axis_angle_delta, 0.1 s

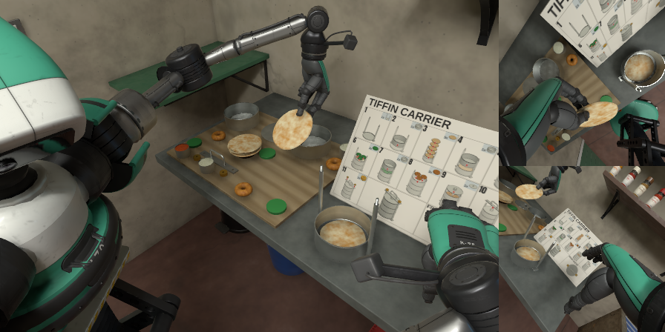R 652 38 277, 8 38 -92, 20 90 39, 96, tips 15 -12 123, 21 106 124, 4 106 125, -13 107 122, -28 104 102. L 451 471 273, -49 -51 -71, -48 -52 71, 2, tips 15 -37 124, 23 -54 125, 6 -55 124, -10 -43 56, -22 -42 51. Base. Camera 483 -313 706, -19 78 -60, 98 16 -10

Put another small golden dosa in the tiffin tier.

right position: 0.0 0.0 0.0; thumb: 0.0 0.0 0.0; index: 0.0 0.0 0.0; ring: 0.0 0.0 0.0
left position: 3.2 -3.6 1.2; rotation: 0.00 0.00 1.00 7.5; gripper: 0.0; thumb: 0.1 -1.0 -0.3; index: 0.0 0.4 -0.2; middle: 0.0 0.3 -0.1; ring: 0.0 0.0 0.0; little: 0.1 0.1 0.1
base: 0.0 0.0 0.0
